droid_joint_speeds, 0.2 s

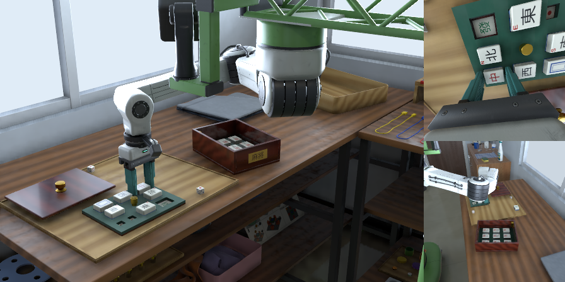R joints 43 85 -101 110 -99 81 -109, 718 87 34, 0 0 -100, 3 100 0, 48. Torso joints 312. Base. Camera -253 926 675, 60 -70 -38, -76 -65 -1

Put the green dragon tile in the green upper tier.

[0.00, 0.04, 0.04, 0.02, 0.04, 0.02, 0.00, 0.43, 0.001, 0.000, 0.000, 0.00]
